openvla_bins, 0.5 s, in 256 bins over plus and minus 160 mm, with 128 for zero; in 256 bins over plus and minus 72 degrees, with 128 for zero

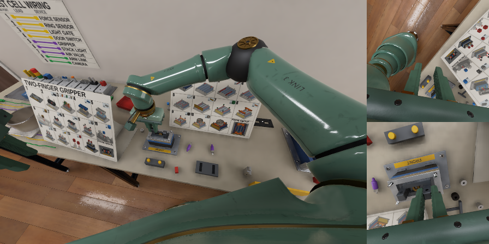R -131 31 528, 0 60 80, -98 -14 11, 14. L -343 79 262, 0 61 79, -22 -77 60, 24. Base. Camera 552, 0 -61 -80

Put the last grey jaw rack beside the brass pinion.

128 129 129 128 128 128 0 128 128 128 128 128 128 55 128 128 128
